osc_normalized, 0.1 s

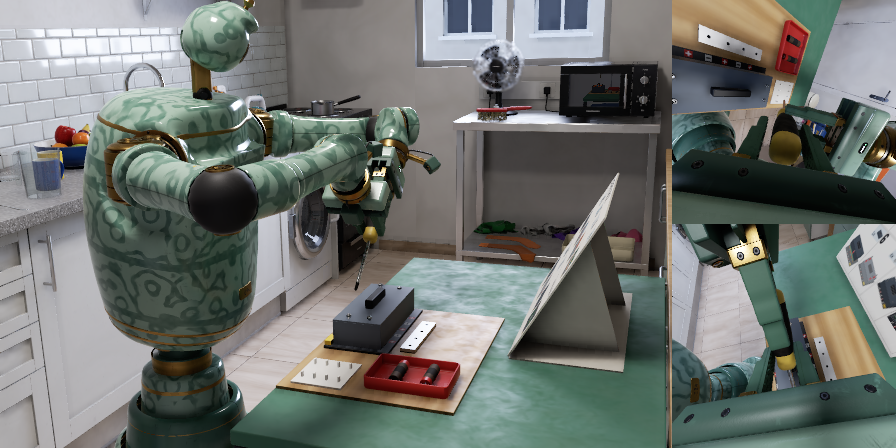R 424 -20 216, 7 68 -73, 99 -11 -1, 27. L 427 10 234, -5 -70 -71, -3 -71 71, 44. Base. Camera 768 -1375 568, -28 93 -24, 96 28 -3

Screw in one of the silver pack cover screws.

[0.000, 0.000, 0.000, 0.000, 0.000, 0.000, 1.00, -0.003, -0.005, -0.004, 0.000, 0.000, 0.000, 0.20, 0.000, 0.000, 0.000]
